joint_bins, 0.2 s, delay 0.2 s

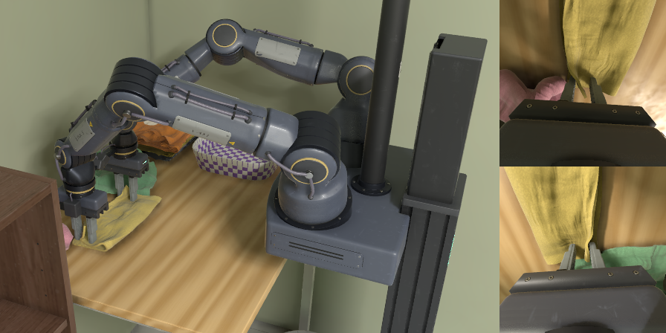R joints -12 84 19 53 -46 60 -47, 583 41 21, 0 0 -100, 100 3 0, 26. L joints 15 64 13 74 -45 48 -66, 573 238 21, 0 0 -100, -100 -2 0, 26. Torso joints 552. Base. Camera -210 1222 866, 32 -82 -48, -93 -38 3

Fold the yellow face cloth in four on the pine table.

127 120 126 136 131 127 142 67 126 121 127 133 132 129 139 68 128 128 128 128
